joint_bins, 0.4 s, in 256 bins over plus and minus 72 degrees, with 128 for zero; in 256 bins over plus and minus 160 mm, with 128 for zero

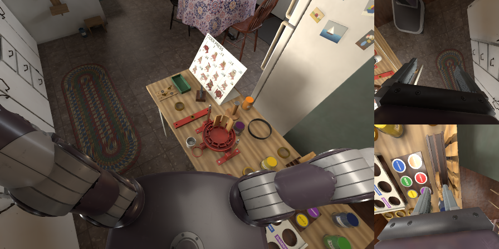R joints 78 57 15 73 0 35 74, 159 -656 198, 0 1 -100, 46 -89 -1, 32. L joints 59 7 18 124 0 31 -59, 210 435 372, 0 0 -100, 1 100 0, 94. Torso joints 900. Base. Camera 6 -2 959, 50 0 -86, -1 -100 0

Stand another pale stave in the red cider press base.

129 135 128 123 128 127 127 86 128 128 128 128 128 128 128 255 128 128 128 128
